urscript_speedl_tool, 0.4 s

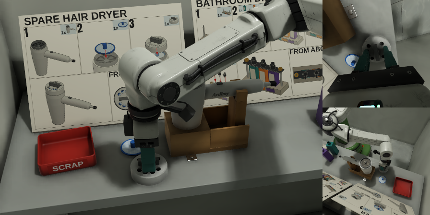R -52 603 690, 0 100 0, 4 0 -100, 40. Camera 643, -2 56 83, 100 4 0

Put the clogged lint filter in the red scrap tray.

speedl(in_tool([-0.001, 0.000, -0.049, 0.06, 0.03, -0.07]), a=5)
rq_move(163)
